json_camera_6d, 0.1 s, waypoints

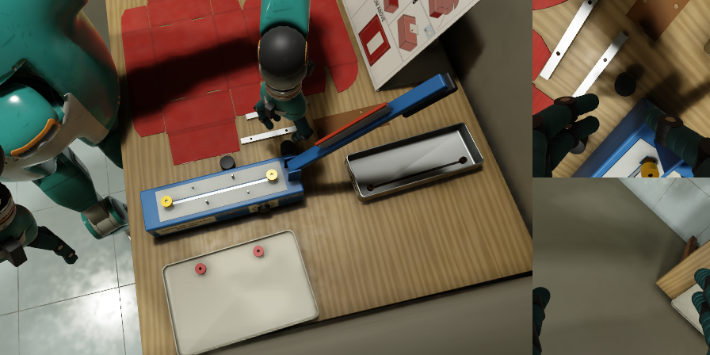R -335 146 543, -19 70 69, 54 -51 67, 126, tips 0 -75 146, 12 74 147, -12 74 147. L 36 -98 801, 5 35 94, 76 60 -26, 40, tips 0 29 146, 12 -28 147, -12 -28 147. Base. Camera 829, -5 -34 -94
{"right": {"position": [-0.335, 0.146, 0.543], "rotation": [-0.820, -0.500, 0.279, 0.539, -0.512, 0.669], "gripper": 0.126, "thumb": [0.000, -0.075, 0.146], "index": [0.012, 0.074, 0.147], "middle": [-0.012, 0.074, 0.147]}, "left": {"position": [0.036, -0.098, 0.801], "rotation": [0.649, -0.724, 0.233, 0.759, 0.596, -0.262], "gripper": 0.040, "thumb": [0.000, 0.029, 0.146], "index": [0.012, -0.028, 0.147], "middle": [-0.012, -0.028, 0.147]}, "base": [0.000, 0.000, 0.000]}

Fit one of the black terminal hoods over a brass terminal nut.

{"right": {"position": [-0.335, 0.147, 0.544], "rotation": [-0.820, -0.499, 0.280, 0.540, -0.511, 0.669], "gripper": 0.126, "thumb": [0.000, -0.075, 0.146], "index": [0.012, 0.074, 0.147], "middle": [-0.012, 0.074, 0.147]}, "left": {"position": [0.047, -0.085, 0.834], "rotation": [0.609, -0.754, 0.247, 0.792, 0.559, -0.248], "gripper": 0.040, "thumb": [0.000, 0.030, 0.145], "index": [0.012, -0.028, 0.147], "middle": [-0.012, -0.028, 0.147]}, "base": [0.000, 0.000, 0.000]}
